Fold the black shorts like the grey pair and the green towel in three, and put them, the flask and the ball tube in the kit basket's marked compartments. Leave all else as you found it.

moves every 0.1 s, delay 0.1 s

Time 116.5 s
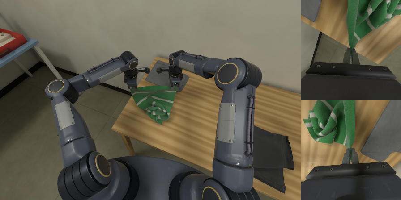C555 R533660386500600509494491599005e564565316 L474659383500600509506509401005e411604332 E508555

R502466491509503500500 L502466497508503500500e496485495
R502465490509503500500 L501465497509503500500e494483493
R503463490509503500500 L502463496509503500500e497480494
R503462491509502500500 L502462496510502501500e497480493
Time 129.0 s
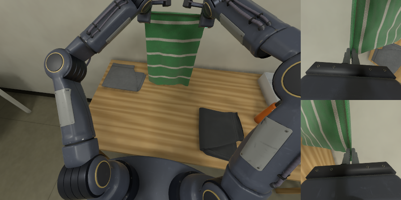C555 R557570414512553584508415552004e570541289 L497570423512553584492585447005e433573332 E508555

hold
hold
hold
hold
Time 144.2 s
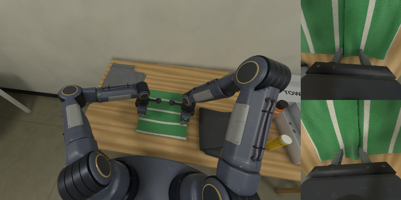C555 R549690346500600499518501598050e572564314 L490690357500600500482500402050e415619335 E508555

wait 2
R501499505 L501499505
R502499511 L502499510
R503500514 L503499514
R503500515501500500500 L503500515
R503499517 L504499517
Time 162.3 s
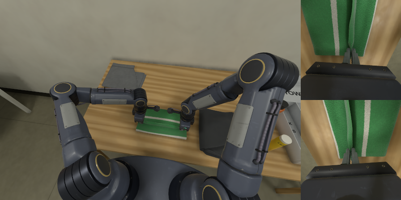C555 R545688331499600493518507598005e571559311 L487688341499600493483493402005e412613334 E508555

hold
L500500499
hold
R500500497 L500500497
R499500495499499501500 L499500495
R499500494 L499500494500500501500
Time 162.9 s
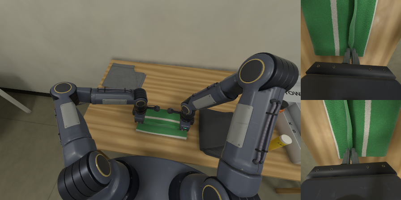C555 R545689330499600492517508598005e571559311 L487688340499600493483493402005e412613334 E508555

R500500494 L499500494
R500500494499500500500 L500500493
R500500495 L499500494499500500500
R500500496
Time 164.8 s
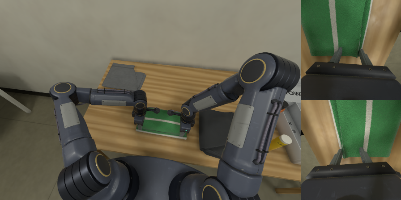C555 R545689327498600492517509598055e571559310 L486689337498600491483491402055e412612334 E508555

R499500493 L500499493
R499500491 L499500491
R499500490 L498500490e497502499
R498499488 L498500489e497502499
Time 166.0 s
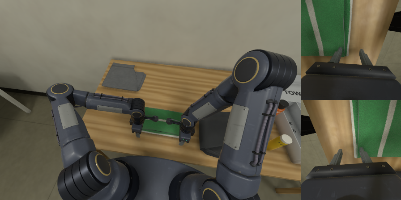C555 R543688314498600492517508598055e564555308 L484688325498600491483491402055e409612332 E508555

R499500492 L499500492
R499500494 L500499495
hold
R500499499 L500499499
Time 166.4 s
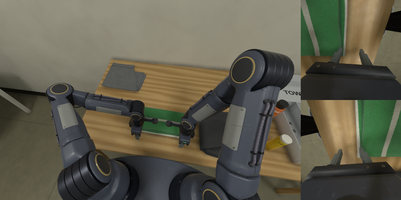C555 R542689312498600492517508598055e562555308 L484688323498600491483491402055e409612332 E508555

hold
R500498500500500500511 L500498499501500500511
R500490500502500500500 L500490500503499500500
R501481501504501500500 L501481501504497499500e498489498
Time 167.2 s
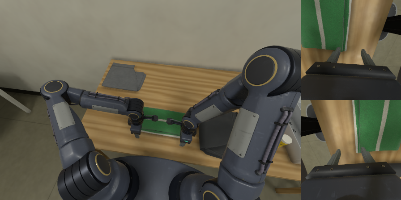C555 R543679314499600499520501598066e563546299 L484679324500600500490500401066e408606331 E508555

R499488503500510500500 L503488507501490500500
R499487504500511500500 L505487511500489500500
R498487504500512500500 L507487514500488500500e503495502
R497487504500512500500 L508487516500487500500e506497503
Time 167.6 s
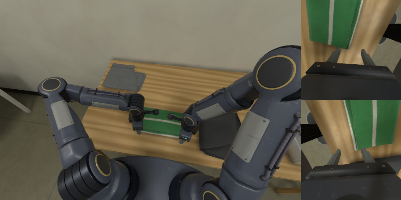C555 R542674315499600499535501594066e565543294 L486674329500600500506500400066e409602331 E508555

R496487505500513500500 L510487519500486500500e507495504
R495488506500514500500 L512487522500486500500e512496506
R494489506500515500500 L514488525500485500500
R493489506500516500500 L516489528501484500500
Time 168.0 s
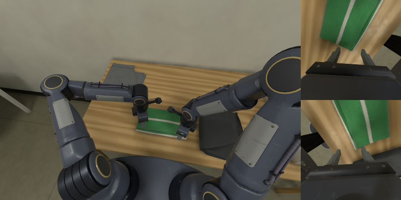C555 R540669318499600500553501585066e565541291 L490669338500600500526500404066e413601334 E508555

R492490506500516500500 L517491528501484500500
R492492506500517500500 L518491529501484500500e519500509
R491494506500517500500 L519493528500483500500
R491496506500517500500 L518495525500483500500
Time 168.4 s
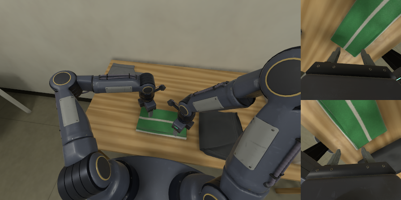C555 R537666321499600499572501570066e562540289 L498665350500600500548500412066e421600337 E508555

R491497506502517499500 L518497523500482499500
R492498504504517499500 L517499521500483498500
R491499504505516499500 L516500518499484497500e515508506
R491500503505516498500 L517500517499484497500
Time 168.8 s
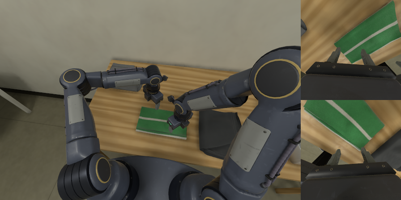C555 R533665323501600504587497550066e556539288 L505665360502600499568498427066e428600340 E508555

R491500504506515498500 L517500516499484497500
R491500503506515498500 L517500515499484497500
R491501503505514498500 L516501514499485497500
R491502503505513498500 L516501513499486497500
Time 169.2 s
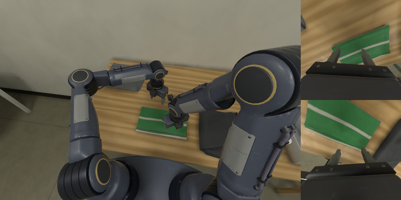C555 R529665325506599511595491530066e545538286 L512665366506600498583493445066e434602342 E508555

R492502503505513498500 L516502512499487497500e514508504
R492502502505512499500 L516502510499488498500e515509504
R492502502505512499500 L515502509499488498500
R492503502504511499500 L515502509499489498500
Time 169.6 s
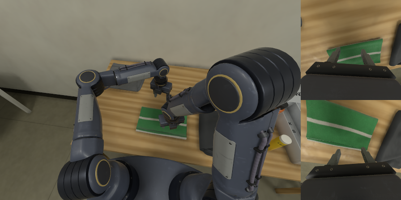C555 R525667326510598516599488511066e534539284 L518667371510599497592490461066e440605343 E508555

R493503502504510498500 L513503508499490498500
R493504502504510499500 L512504507499490498500
R494504501503509499500 L511504505500491498500
R494504501503508499500 L512504505500491498500
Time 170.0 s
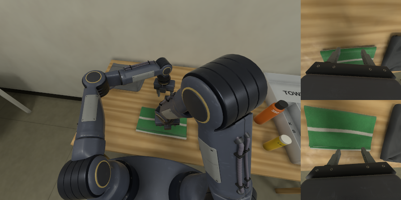C555 R523668327514597519599486496066e525541282 L523668375513599497596486475066e444606344 E508555

R494504501503508499500 L512504505499491499500
R494504500503507499500 L510503504499492499500
R496502500502505499500 L507502502500495499500
R499500499
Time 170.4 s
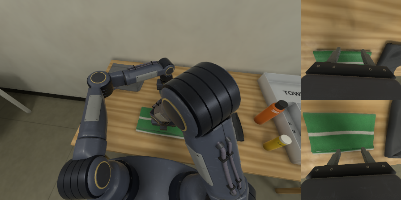C555 R520670328518596522598485486066e518544280 L527670377515599498598485485066e448607344 E508555

hold
L500499499
hold
hold
B499497500
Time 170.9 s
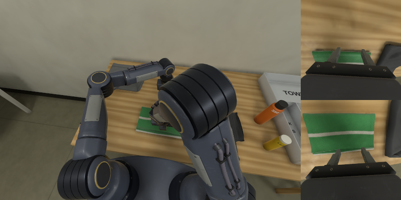C555 R520670328518596522598485486066e517544280 L527670377515599498598485486066e448607344 E508555

B497487499
B494473498
B492458498
B490448497
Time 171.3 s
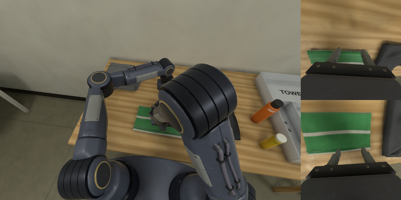C555 R521670328519596521598484486066e519544280 L528670377516599498598484485066e450607344 E508555

B488442497
B487439496
B487440497
B488446497
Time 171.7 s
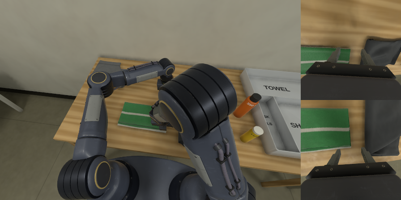C555 R520670328518596522598485486066e517544280 L527670377515599498598485485066e448607345 E508555

B490454497
B493465498
B496479499
hold
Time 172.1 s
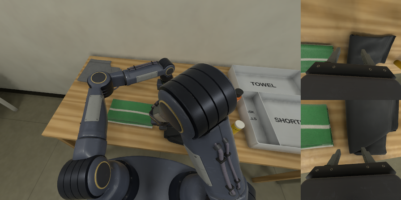C555 R520670328518596522598485486066e516544281 L527670377515599498598485485066e447607345 E508555

hold
hold
hold
hold
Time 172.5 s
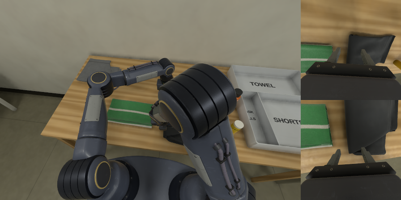C555 R520670328518596521598485486066e518544280 L528670377515599498598485486066e448607344 E508555

R502504500 L501504499
R502510501 L501510500
R503515502500499500500 L502515501500499500500
R504516502 L503517500
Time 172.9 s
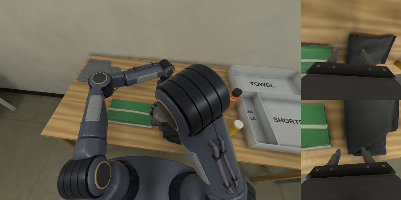C555 R521674329518596521598484486066e516546283 L528674377515599498598485486066e449609345 E508555

R505518502 L503519500
R505520502 L503520500
R504519503501499500500 L503519501500499500500
R504517502 L503518500e505515500
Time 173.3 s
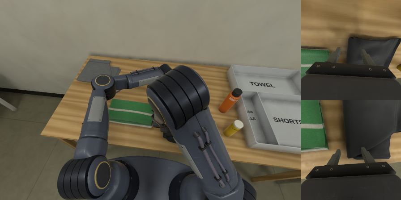C555 R523682330518596522598484487066e511552289 L529682378515599498598485487066e451613345 E508555

R504514502 L503515500
R504511501 L502512500
R502506500 L502505500
L501502499
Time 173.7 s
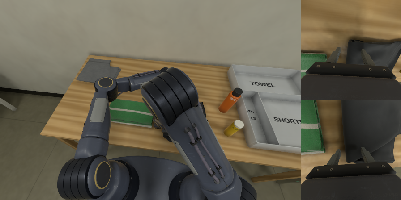C555 R524686331518596522598485487066e509556291 L530687378515599498598484487066e452616345 E508555

hold
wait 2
R500501500 L500501499
R500504500 L500503499
R500505499 L499505499
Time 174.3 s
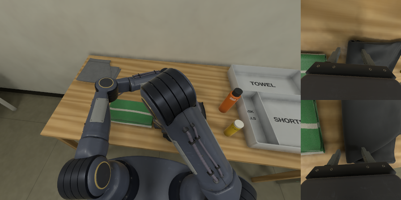C555 R524687331518596522598485487066e509557292 L530687378515599498598485487066e452616345 E508555

R501505499 L499505499
R500505499 L500505499
R500505499 L501505499
R500505499 L500504499
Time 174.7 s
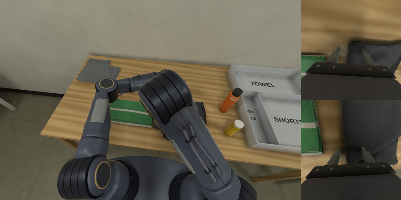C555 R524689331518596522598485487066e507559293 L530690378515599498598485487066e452618345 E508555

R500505499 L500504499
R500505499 L500505500500499500500
R500505500500499500500 L500505500
R500505500 L500505499
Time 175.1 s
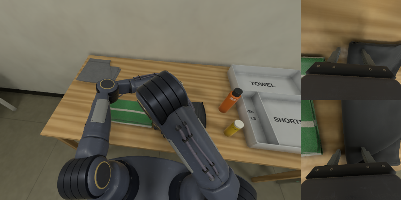C555 R524692331518596522598484488066e506561294 L530692378515599498598484488066e452619345 E508555

R500505499 L500505499
R500499499 L500499499
hold
hold
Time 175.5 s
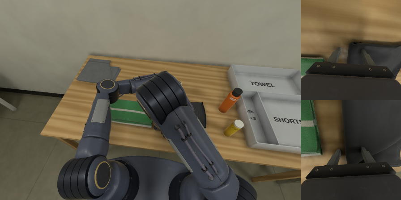C555 R524692331518596522598485488066e506561294 L530692378515599498598485488066e452619345 E508555

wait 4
R501500499 L500500499
R501501499 L500501499
hold
R500502500500500500494 L501501499500500500493
R502502499 L502501499
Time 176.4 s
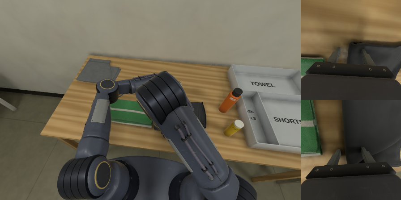C555 R524692331518596522598485488065e506561295 L530693379515599498598484488066e452619345 E508555

R503501499499500499487 L503501499500500500487
R505501499 L505501499500500499500
R506501499498501498483 L506501498500500498481
R506500498498501497500 L504500498500500497500
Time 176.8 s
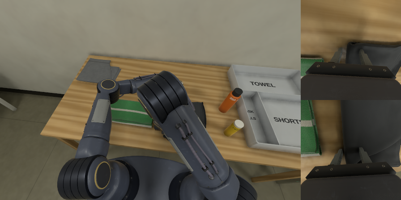C555 R525692331519596521598483488046e507561296 L531693378517599498598483488046e453619345 E508555

R504500499498501497493 L503500499500500497494
R504500498497500497500 L504500499500500497500
R504500499497500497493 L504500499500500497493
R505500499497501497500 L505500498500500496500
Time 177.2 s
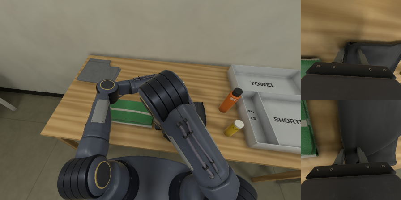C555 R527692331523596517597479488033e508562297 L533693378521598498597479488034e452620345 E508555

R505500498496501496493 L504500499499500496493
R505500498495501495500 L504500498499500495500
R504500498495501495493 L504500499499500494492
R504500498496501496500 L504501499500500495500
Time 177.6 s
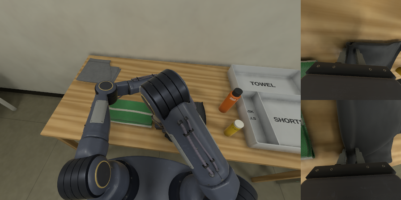C555 R528692331530595510595472489021e509563298 L534693378528596496595471488022e449622344 E508555

R505501499497501497492 L504501499500500497492
R505500499 L504500499
L503501499
R502500498
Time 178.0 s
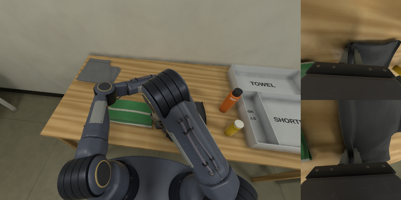C555 R530692331532594508594469489015e509563299 L535692378531595496594469488016e449623344 E508555

hold
R501501499
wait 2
R501501499500500500492 L501500499500500500492
hold
L501501499
hold
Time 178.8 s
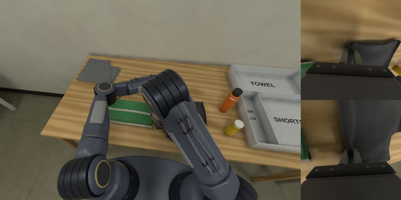C555 R530692330532594508594468489016e509563299 L536692378531595496594469488016e449623344 E508555

hold
hold
R502501498500500501494 L500501499500500501494
R502501498500500501494
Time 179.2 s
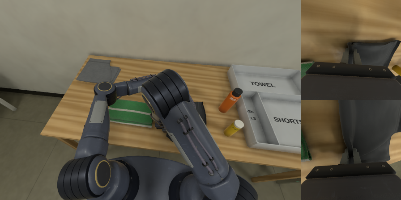C555 R530692331532594508594469489012e509563299 L536692378531595496594468488012e449622344 E508555

L500502499500500500495
R501501499 L500502499500500500495
L500502499500500501495
hold
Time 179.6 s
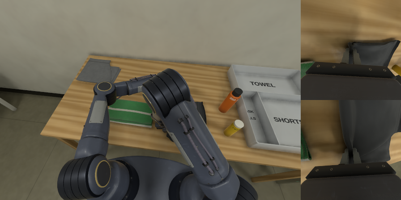C555 R530692331532594508594469489012e509563299 L536692378532595496594468488010e449622344 E508555

L500501499
hold
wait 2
R501495498 L500496499
R502489498501501500500 L501490499
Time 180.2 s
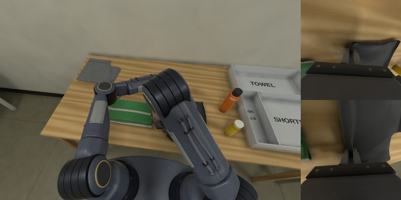C555 R530691330532594508594469489012e510562299 L536691378531595496594469488010e449622344 E508555

R503485498 L501486499
R502483499 L502484499
R502482499 L503482499
R503481499 L503481499
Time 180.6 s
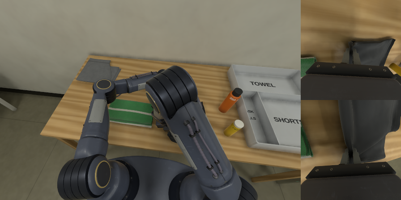C555 R531685330532594508594469488011e512557295 L536685377531595496594469488009e449618344 E508555

R504480498 L504480499
R505480498500500501500 L505480499501500501500e504492500
R506478499 L506477499501500502500
R507477499501500502500 L507477498501500502500
